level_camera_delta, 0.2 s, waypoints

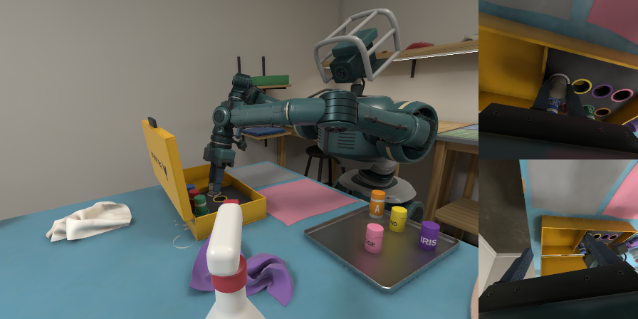R -57 172 912, -33 86 -38, 76 0 -65, 100. L -93 289 698, -24 96 -13, 47 0 -88, 28. Base. Camera 338, -2 29 96, 100 6 0

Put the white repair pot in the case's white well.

L500500500500500500515
